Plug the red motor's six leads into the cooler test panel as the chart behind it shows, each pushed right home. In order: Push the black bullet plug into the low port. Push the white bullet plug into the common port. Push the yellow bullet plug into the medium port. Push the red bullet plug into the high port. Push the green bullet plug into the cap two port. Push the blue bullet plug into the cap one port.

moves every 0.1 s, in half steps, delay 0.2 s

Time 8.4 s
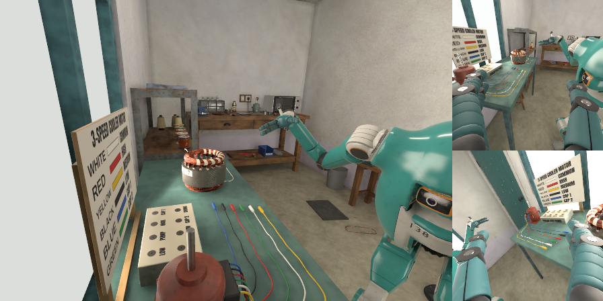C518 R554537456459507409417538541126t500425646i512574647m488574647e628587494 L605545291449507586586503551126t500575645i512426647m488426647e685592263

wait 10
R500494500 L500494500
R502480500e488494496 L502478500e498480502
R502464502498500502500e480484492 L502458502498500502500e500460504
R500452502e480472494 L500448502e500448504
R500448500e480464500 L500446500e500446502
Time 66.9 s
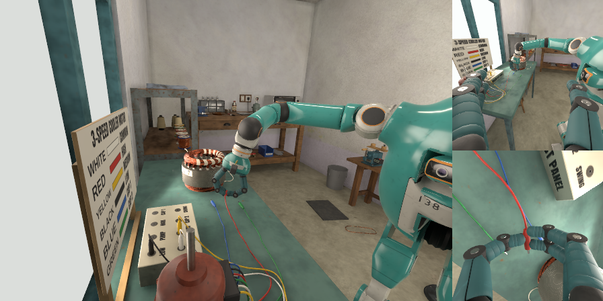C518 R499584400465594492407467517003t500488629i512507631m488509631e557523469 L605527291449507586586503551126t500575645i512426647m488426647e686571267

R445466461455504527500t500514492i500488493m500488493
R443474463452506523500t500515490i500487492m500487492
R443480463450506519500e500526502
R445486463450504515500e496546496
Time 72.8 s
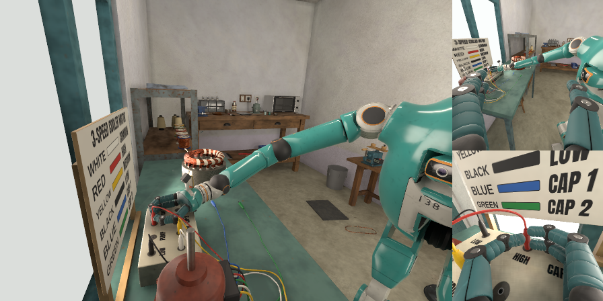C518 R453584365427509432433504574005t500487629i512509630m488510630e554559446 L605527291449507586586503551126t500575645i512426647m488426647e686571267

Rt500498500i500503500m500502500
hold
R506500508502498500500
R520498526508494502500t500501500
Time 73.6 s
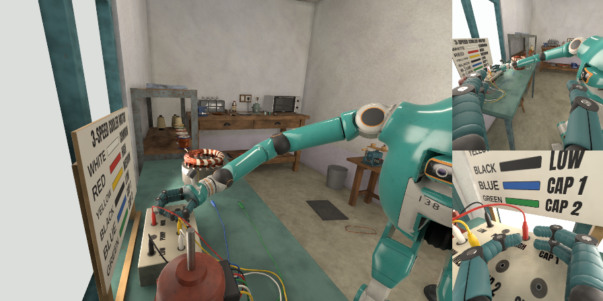C518 R460582373432517429427492568016t500483629i512516630m488516630e556551459 L605528291449507586586503551126t500575645i512426647m488426647e686571267

R551484533552484505500
R549488531552484505500
R547488529552484503500
R547490527552486503500
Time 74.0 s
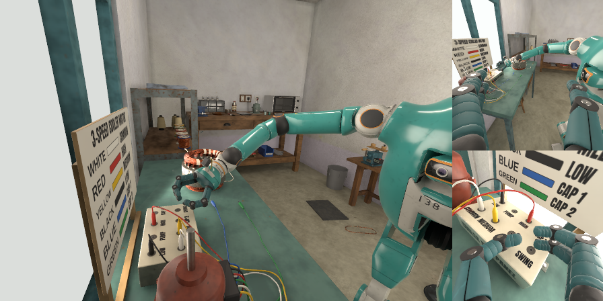C518 R470579380437538432422467553016t500483629i512516630m488516630e557537468 L605528291449507586586503551126t500575645i512426647m488426647e686571267

R547492529552486503500
R549496527552484501500
R549496527552482499500
R551500527552482497500
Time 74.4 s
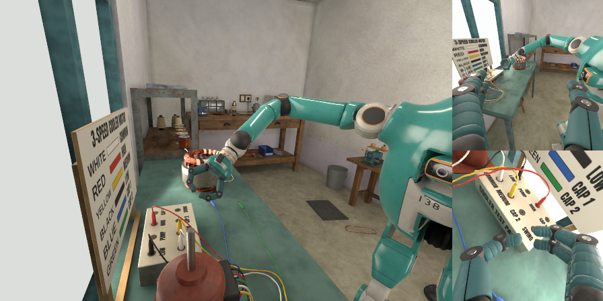C518 R481578388443564448419447524016t500483629i512516630m488516630e559514472 L605528291449507586586503551126t500575645i512426647m488426647e686571267

R553502527550482495500
R555504529550482493500
R555506529550480489500
R557512531548480485500
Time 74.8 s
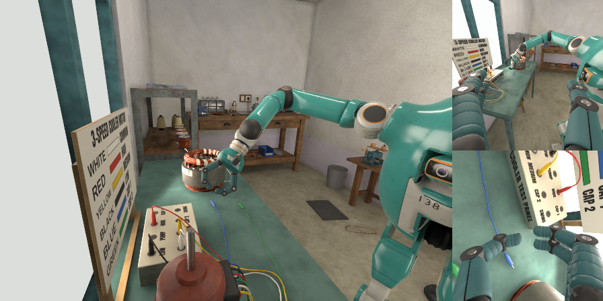C518 R493579395451581469416446490016t500483629i512516630m488516630e561508472 L605528291449507586586503551126t500575645i512426647m488426647e686571267

R559518531546480481500
R561526531544480475500
R559540531539482469500
R553558529533486461500
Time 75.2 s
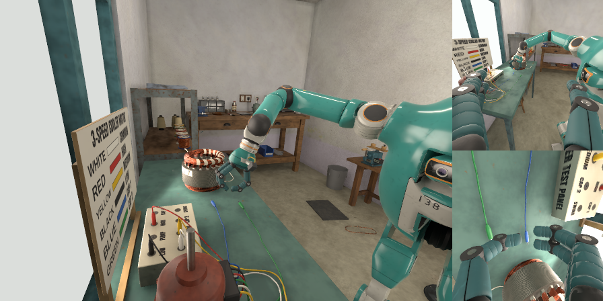C518 R505582402463592491415462464016t500483629i512516630m488516630e560508471 L605528291449507586586503551126t500575645i512426647m488426647e686571267

R540566523525494462500
R524564514513502470500e480540476
R510550506504506480500e486524480
R502524500e492512488
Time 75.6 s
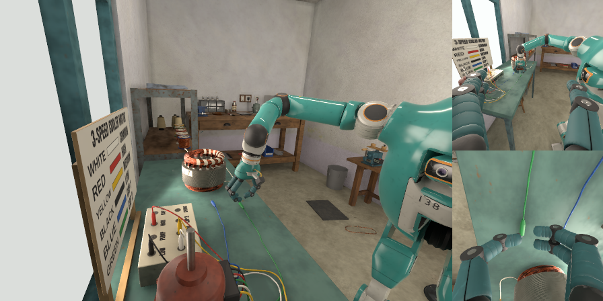C518 R516596408491599511412497452016t500483629i512516630m488516630e555518466 L605528291449507586586502551126t500575645i512426647m488426647e686571267

R500506500500502500500
hold
R498498500
hold
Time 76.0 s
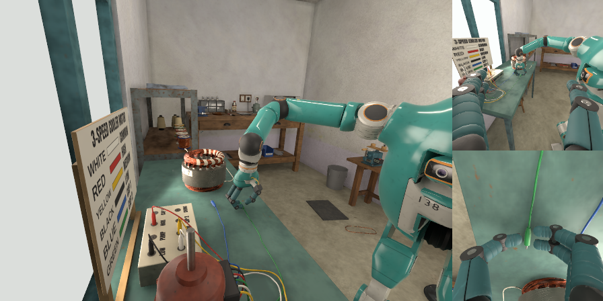C518 R517600409495599511411501454016t500483629i512516630m488516630e554520464 L605528291449507586586502551126t500575645i512426647m488426647e686571267

hold
R500500502500506500500
R498500504500520500500
R496504506500526500500
R496508502500516500500
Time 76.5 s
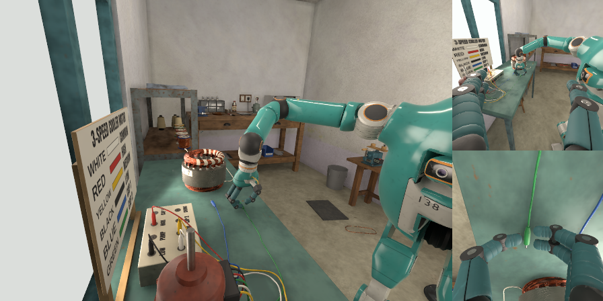C518 R517600409495599511410500456016t500483629i512516630m488516630e554519465 L605528291449507586586503551126t500575645i512426647m488426647e686571267

R498510500
R500512500
R500512502
R500510500
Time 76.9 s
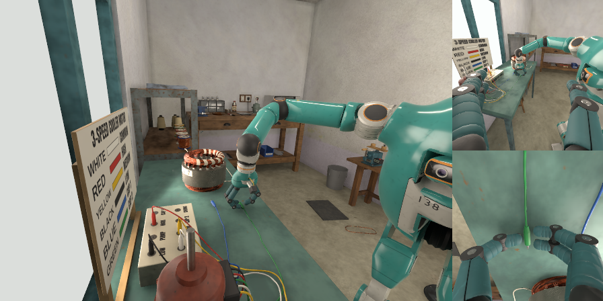C518 R516601409496599512406501467016t500483629i512516630m488516630e554521464 L605528291449507586586503551126t500575645i512426647m488426647e686571267

R500510500
R500512500
R502510502i500500501
R502498500
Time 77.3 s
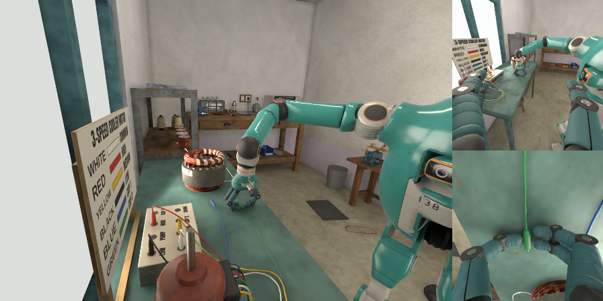C518 R516603409496599512406500467016t500483629i512516630m488516630e554522464 L605528291449507586586503551126t500575645i512426647m488426647e686571267

hold
R500500500500500500500i500500502
hold
hold
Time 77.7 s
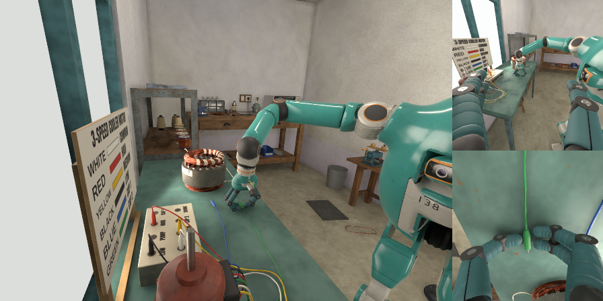C518 R516603409496599511406500467015t500483629i512516630m488516630e554522464 L605528291449507586586503551126t500575645i512426647m488426647e686571267

Ri500501501
Rt500505500i500495500m500495500
R502502502
R502502504i500495500m500495500
Rt500503500i500495500m500495500
Rt500498500i500498500m500499500
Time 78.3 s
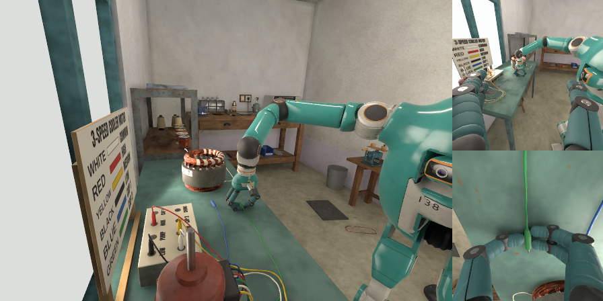C518 R516603410496599511406500467007t500488629i512511630m488512631e554521464 L605528291449507586586503551126t500575645i512426647m488426647e686571267

R500502500t500503497i500497498m500497498
Rt500509494i500494496m500493496
Rt500514491i500490494m500490494
Rm500490494
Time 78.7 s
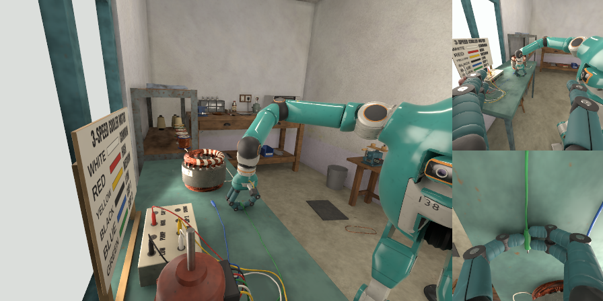C518 R516603410496599512406500467005t500487629i512509630m488510630e554521464 L605528291449507586586503551126t500575645i512426647m488426647e686571267

Rt500513491i500489494m500488493
hold
Rt500514491
hold
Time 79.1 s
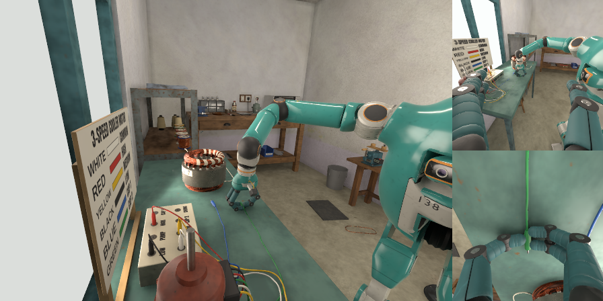C518 R516603410496599512406500467004t500489628i512509629m488510630e554521464 L605528291449507586586503551126t500575645i512426647m488426647e686571267

R498492500498500502500
R496472498494498510500
R492448492488500520500
R484432484479504530500
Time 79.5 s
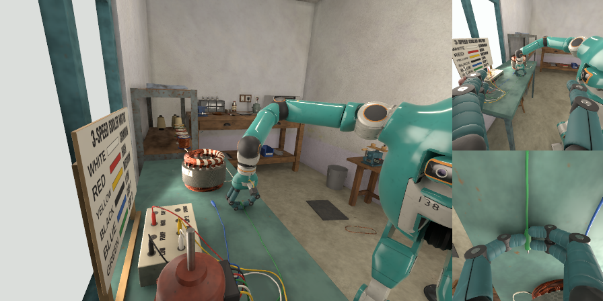C518 R516602410495599510406498467003t500489629i512509630m488510630e554521465 L605528291449507586586503551126t500575645i512426647m488426647e686571267

R474428479471508537500
R466434477465512539500
R461444473461514535500
R459452469457514529500
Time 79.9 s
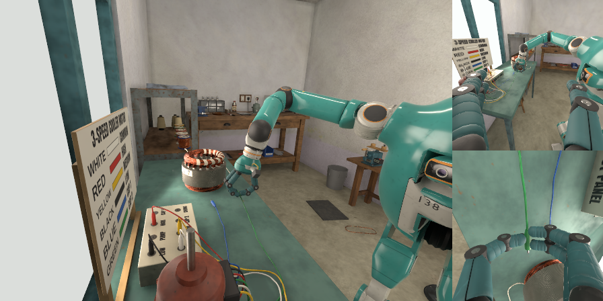C518 R511587405471595493408470474003t500489629i512509630m488510630e560510471 L605528291449507586586503551126t500575645i512426647m488426647e686571267

R457456467454514525500
R453462465452512519500
R449470463448512513500
R447476463446510509500
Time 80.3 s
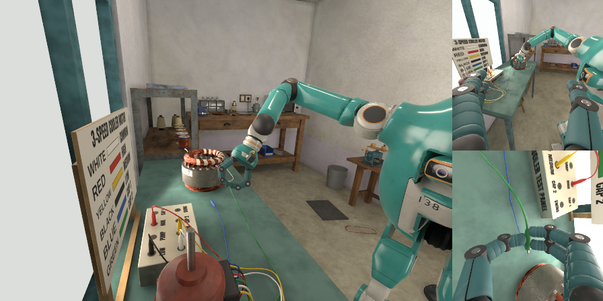C518 R500575396449578465416446502003t500489629i512509630m488510630e566501475 L605528291449507586586503551126t500575645i512426647m488426647e686571267

R449482463446508507500
R449484463446506503500
R453490463448504499500
R455496463450502495500
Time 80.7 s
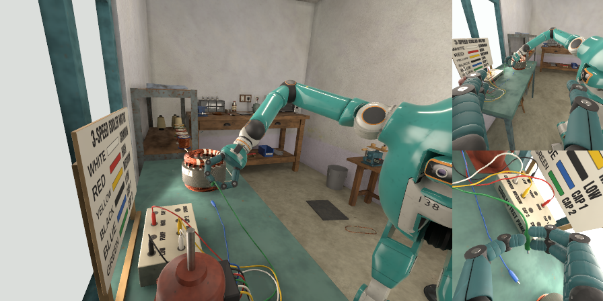C518 R490571388443559443419447526003t500489629i512509630m488510630e565503475 L605528291449507586586503551126t500575645i512426647m488426647e686571267

R457502467452502493500
R453504467450504493500
R451508465448506491500
R453518461446506489500
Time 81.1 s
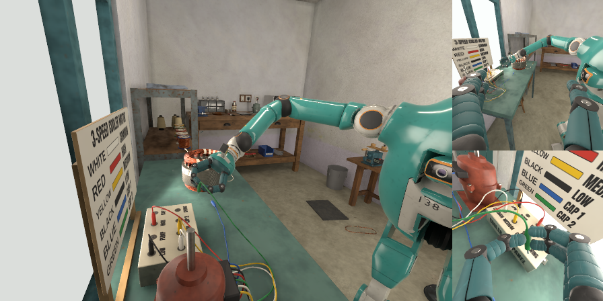C518 R479570379444534424418468547003t500489629i512509630m488510630e560525474 L605528291449507586586503551126t500575645i512426647m488426647e686571267

R457526459450504489500
R467536467464506491500
R480538476480506490500
R492526488
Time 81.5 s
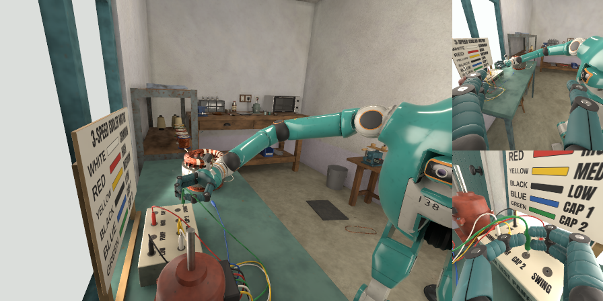C518 R470573371444512418417492556003t500489629i512509630m488510630e558544468 L605528291449507586586503551126t500575645i512426647m488426647e686571267

hold
R500500500
hold
R500500500498500500500
hold
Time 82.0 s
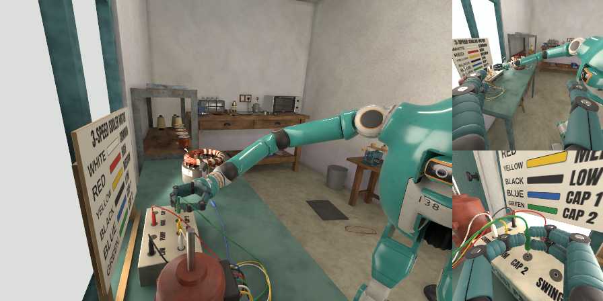C518 R469578369442509419418498558003t500489629i512509630m488510630e558552463 L605528291449507586586503551126t500575645i512426647m488426647e686571267

hold
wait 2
R500502500
R500508498
R502512498
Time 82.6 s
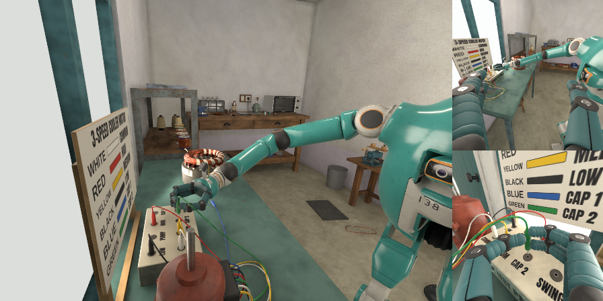C518 R469578369442509419418498558003t500489629i512509630m488510630e558552462 L605528291449507586586503551126t500575645i512426647m488426647e686571267

R502510500
R500510500
R500512500
R500512500
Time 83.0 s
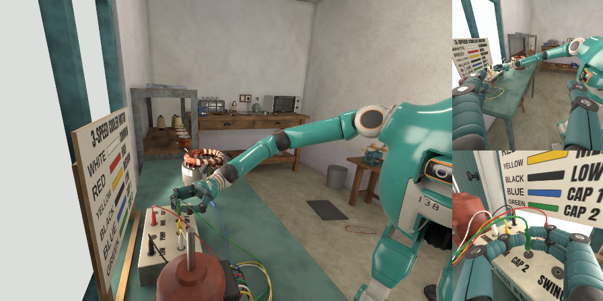C518 R469580369442509419418498558003t500489629i512509630m488510630e558554462 L605528291449507586586503551126t500575645i512426647m488426647e686571267

R500514500
R500516502502500498500
R500518502
R500516502
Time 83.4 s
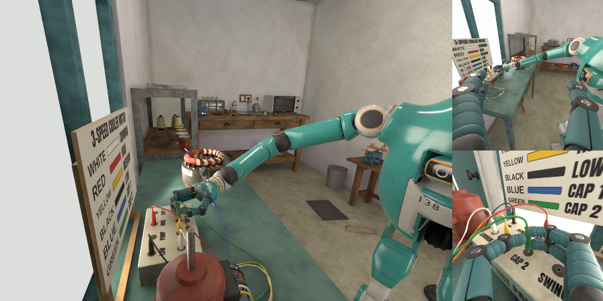C518 R469581369442508419418498558003t500489629i512509630m488510630e558555461 L605528291449507586586503551126t500575645i512426647m488426647e686571267

R502520502
R502524502
R500528502
R500530502
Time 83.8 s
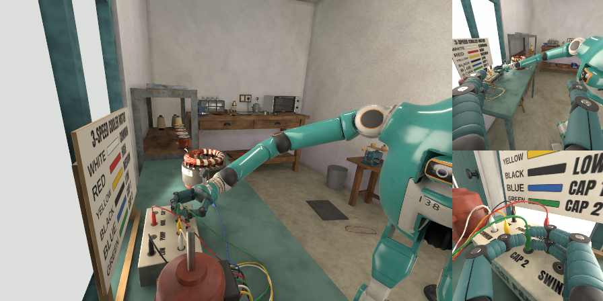C518 R469582369443508419418498557003t500489629i512509630m488511630e558555461 L605528291449507586586503551126t500575645i512426647m488426647e686571267

R502530502
R502532504
R502536504504500496500
R498502500500500500500
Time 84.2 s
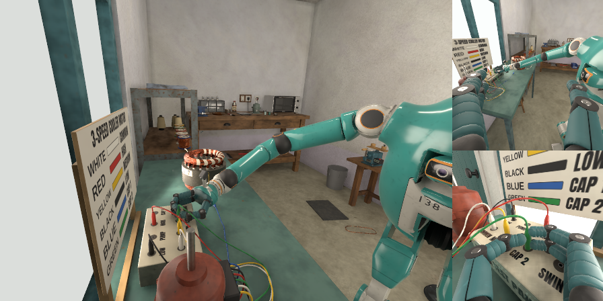C518 R469584369443508418418498557003t500489629i512509630m488511630e558556460 L605528291449507586586503551126t500575645i512426647m488426647e686571267

R500502502502500498500
hold
R500502502500502500500
hold
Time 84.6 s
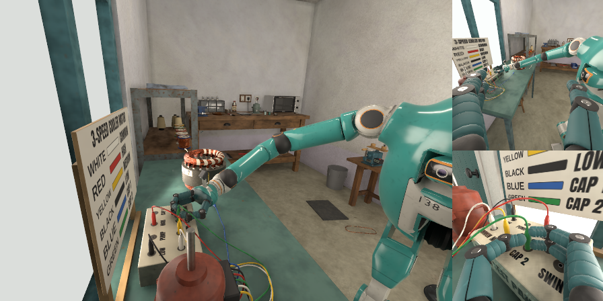C518 R469584369443508418418498557003t500489629i512509630m488510630e558556460 L605528291449507586586502551126t500575645i512426647m488426647e686571267

hold
R502506502502500498500
R502508502 L500502500
hold
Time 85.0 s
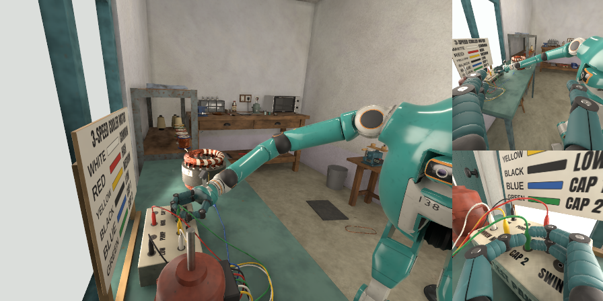C518 R469584369442508419418498558003t500489629i512509630m488510630e558556460 L605527291449507586586503551126t500575645i512426647m488426647e686571267

hold
hold
R500500500500500500500
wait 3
Rt500513491i500489494m500488493
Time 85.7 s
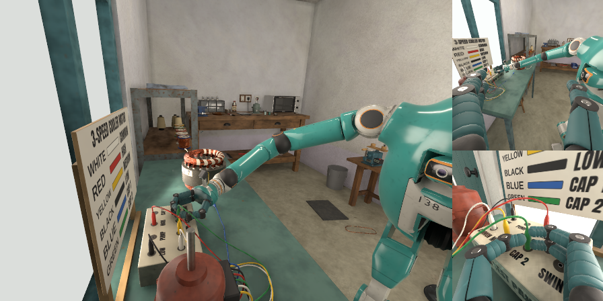C518 R469584369443509419418498558003t500489629i512509630m488510630e558556460 L605528291449507586586503551126t500575645i512426647m488426647e686571267

Rt500507495i500494496m500493496
Rt500498499i500503499m500501499
Rt500494501i500507500m500505500
Rt500493501i500507501m500506500
Rt500494501
Rt500498500
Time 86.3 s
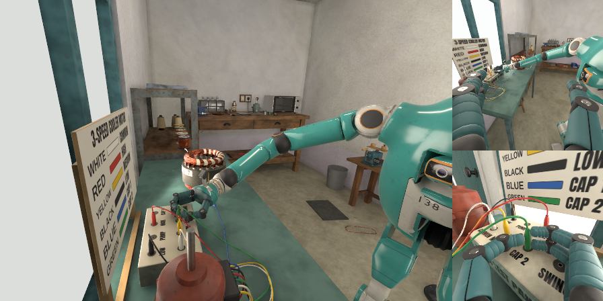C518 R469584369442509419418498558010t500486629i512513630m488513630e558555460 L605528291449507586586503551126t500575645i512426647m488426647e686571267

hold
R504500508504500502500i500499500
R512498526512498504500
R521494542524496508500
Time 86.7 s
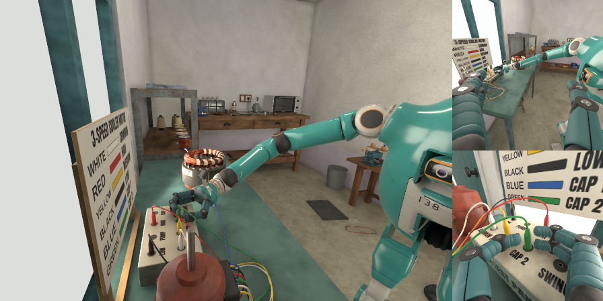C518 R469584369443509419418498558017t500482629i512516631m488516630e558555460 L605528291449507586586503551126t500575645i512426647m488426647e686571267

R527486545538496513500
R527482541548496517500
R525482536552496517500i500501500
R521486532552498517500
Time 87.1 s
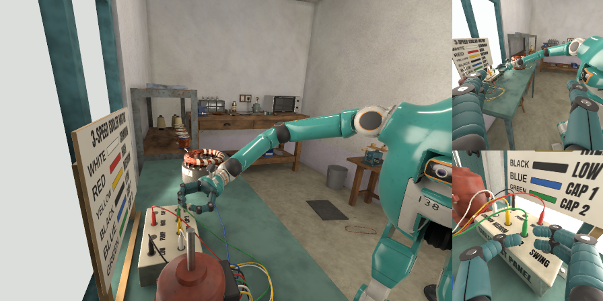C518 R474582378443523421418478553016t500483629i512515630m488516630e560546469 L605528291449507586586503551126t500575645i512426647m488426647e686571267

R521488530552498517500
R521486528552496515500
R519486530554496513500
R517490534554496513500
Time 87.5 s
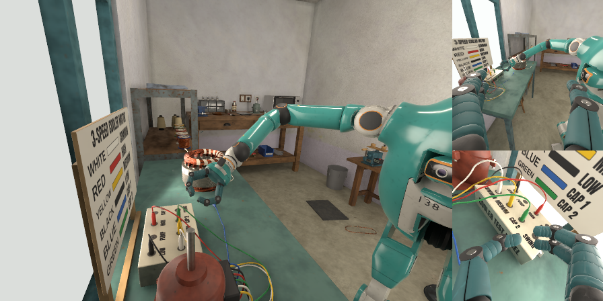C518 R478580385440544434422449537017t500483629i512516631m488516630e560527474 L605528291449507586586503551126t500575645i512426647m488426647e686571267

R519494536554494509500
R523500536554494505500
R523500534556492503500
R521504534556492497500
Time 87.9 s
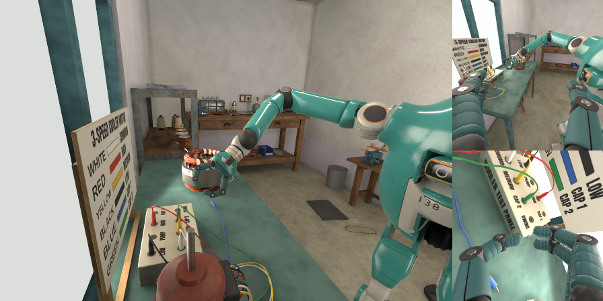C518 R483578394436564457428431505017t500483629i512516631m488516630e561508473 L605528291449507586586503551126t500575645i512426647m488426647e686571267

R519508536554492491500
R517514538554492487500
R515520538550492479500
R515528536545492469500
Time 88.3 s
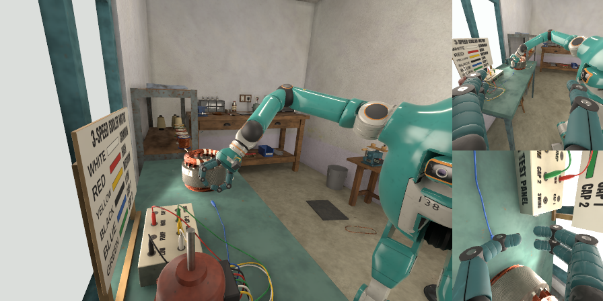C518 R487579402441578479426437477017t500483629i512516631m488516630e561507472 L605528291449507586586503551126t500575645i512426647m488426647e686571267

R511538532537492461500
R507546526529496455500
R502552520519502450500
R500554512511506452500
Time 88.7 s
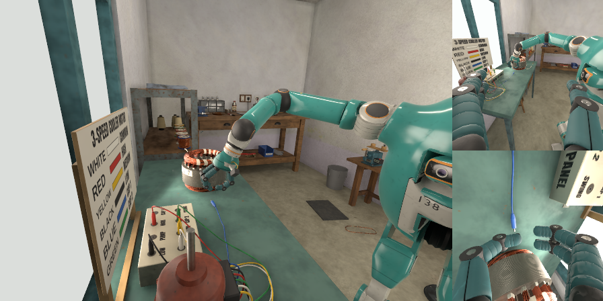C518 R490588411467594506415473455017t500483629i512516631m488516630e554514464 L605528291449507586586503551126t500575645i512426647m488426647e686571267

R500552506505508466500
R500540502502508480500
R500520502500506492500
hold
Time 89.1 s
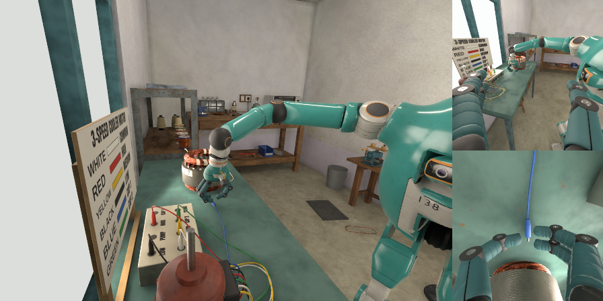C518 R491599412495599511409500459017t500483629i512516631m488516630e549524454 L605528291449507586586503551126t500575645i512426647m488426647e686571267

hold
hold
hold
R500500498
R500500492500498500500
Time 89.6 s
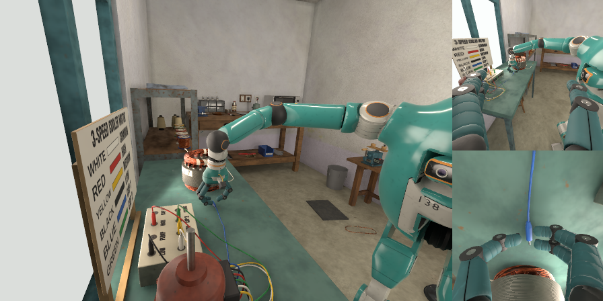C518 R491600412495599511408500460017t500483629i512516631m488516630e548524454 L605528291449507586586503551126t500575645i512426647m488426647e686571267

R500502490
R500508494
R500510500
R500512502
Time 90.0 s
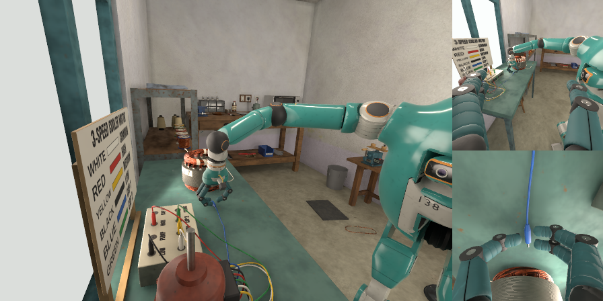C518 R491600411495599511409500459017t500483629i512516631m488516630e548525453 L605528291449507586586503551126t500575645i512426647m488426647e686571267

R500512500
R500512500
R500512500
R500512500
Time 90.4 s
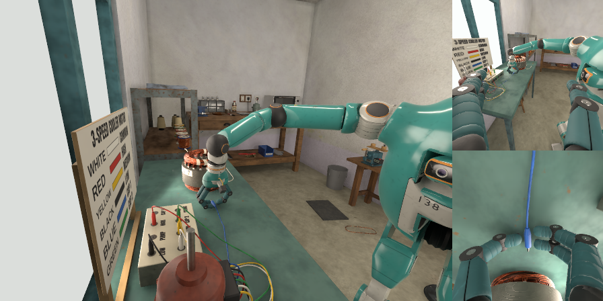C518 R491603411495599511409500459017t500483629i512516630m488516630e548526452 L605528291449507586586503551126t500575645i512426647m488426647e686571267

R500500500i500500501
hold
Ri500500502
hold
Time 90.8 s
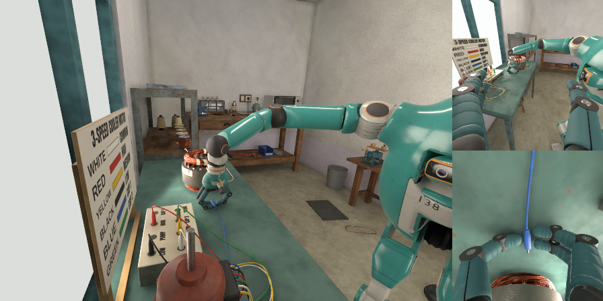C518 R491603411495599511409500459016t500483629i512516630m488516630e548526452 L605528291449507586586502551126t500575645i512426647m488426647e686571267

hold
Ri500501501
Rt500504500i500496500m500496500
R502502500t500505500i500495500m500495500
hold
Rt500504500i500496500m500495500
